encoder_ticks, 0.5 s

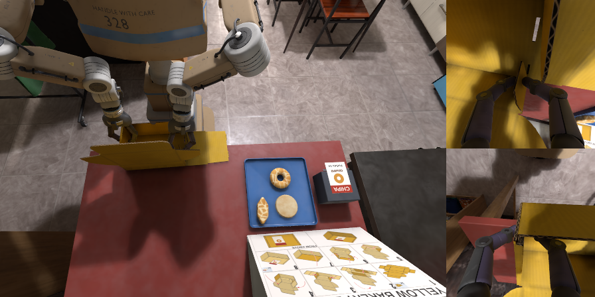R joints 95 2 -120 108 -68 -20 103, 363 -117 32, 29 -6 -96, -2 100 -6, 6, tips 0 -9 145, 0 13 145. L joints 95 10 -122 110 -54 -34 106, 416 100 49, 46 -13 -88, -14 97 -21, 9, tips 0 10 144, 0 -15 147. Torso joints 567. Base. Camera 713 211 800, -37 6 -93, 5 100 5
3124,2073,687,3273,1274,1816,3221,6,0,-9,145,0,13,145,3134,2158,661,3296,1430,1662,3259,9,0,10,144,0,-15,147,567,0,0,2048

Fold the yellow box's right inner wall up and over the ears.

3123,2072,686,3271,1275,1816,3220,0,0,-5,143,0,8,143,3204,2226,698,3381,1431,1714,3211,26,0,21,146,0,-21,147,568,0,0,2048
